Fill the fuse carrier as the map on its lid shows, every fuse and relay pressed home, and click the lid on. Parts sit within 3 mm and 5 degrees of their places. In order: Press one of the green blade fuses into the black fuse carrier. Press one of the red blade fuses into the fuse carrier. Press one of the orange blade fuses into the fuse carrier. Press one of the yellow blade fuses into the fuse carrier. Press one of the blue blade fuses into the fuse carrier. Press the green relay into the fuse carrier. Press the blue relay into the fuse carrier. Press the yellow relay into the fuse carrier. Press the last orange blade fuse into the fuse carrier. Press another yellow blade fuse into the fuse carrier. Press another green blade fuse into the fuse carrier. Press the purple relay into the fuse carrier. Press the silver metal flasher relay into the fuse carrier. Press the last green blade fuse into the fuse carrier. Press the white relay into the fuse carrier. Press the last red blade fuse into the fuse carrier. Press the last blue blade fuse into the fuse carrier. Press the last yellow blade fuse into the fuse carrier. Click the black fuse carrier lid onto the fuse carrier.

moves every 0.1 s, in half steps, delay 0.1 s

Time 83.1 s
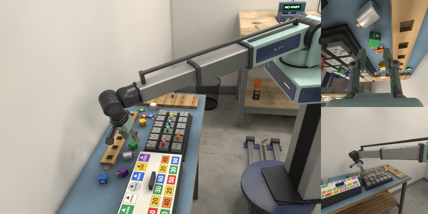C532 R458673468520592533413501549037e469618459

R499522498509534498500
R499516498504518499500
hold
R500504500
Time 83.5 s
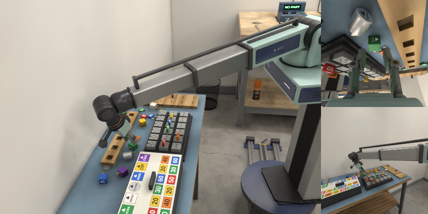C532 R457676467526591533421500562037e465621458

hold
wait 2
R500506500
R500514500
R500528502
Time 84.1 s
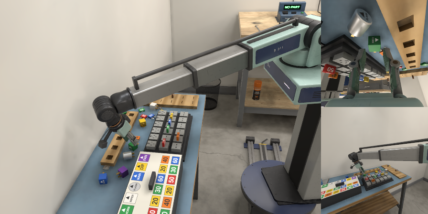C532 R457676467526591533421500562037e466622458

R500536502502500500500
R500538502
R500534500
R500524500
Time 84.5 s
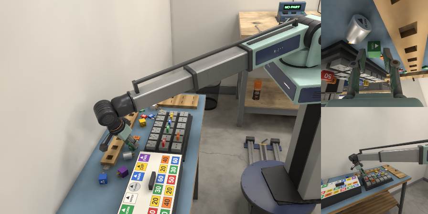C532 R457681468526591534421500562037e465626458

R500518500
hold
R500504500500500500463
hold
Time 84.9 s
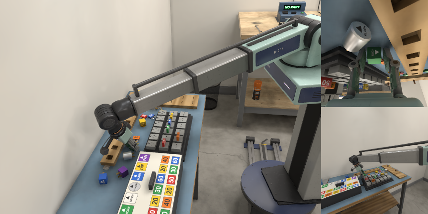C532 R457684468526590534421499562037e465629458

hold
hold
R500498500
R500486500
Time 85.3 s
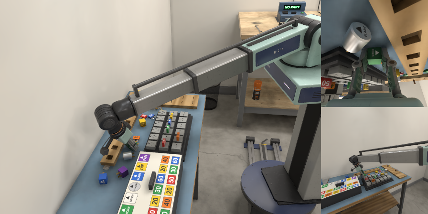C532 R457684468526590534421499562027e465629458

R500472500498500500500
R507448497485496503500
R515430497470494505500
R524426495451490509500
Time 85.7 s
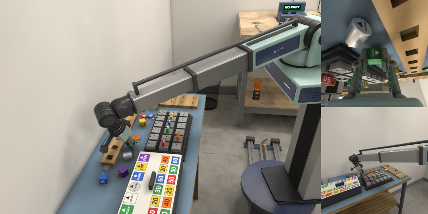C532 R458680467525592531421501561027e467622460

R532434495437488514500
R534448494428484518500
R536458494425484522500
R538468495422484525500
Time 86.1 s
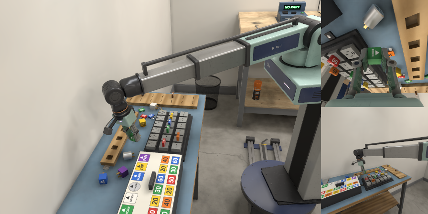C532 R462670467519598505417513554027e475612472

R538474495424484527500
R539480493425484532500
R537484492426486534500
R537488492428488537500
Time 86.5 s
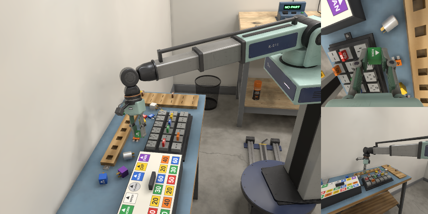C532 R469665466505592461409521537027e492611496

R537492492429488539500
R537496492431490541500
R537500492433492542500
R532506493439496539500
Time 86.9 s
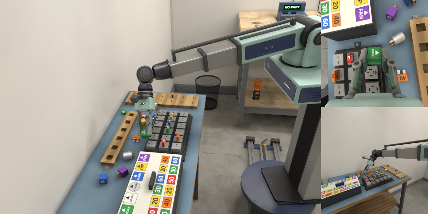C532 R475664464492569428404513524027e505622511

R526510496449498533500
R517516496465500525500
R511518498478500515500
R506516499
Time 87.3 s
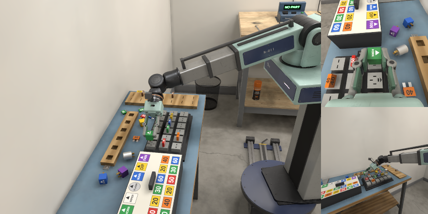C532 R479666463482545413402501520027e513634517

hold
hold
hold
hold
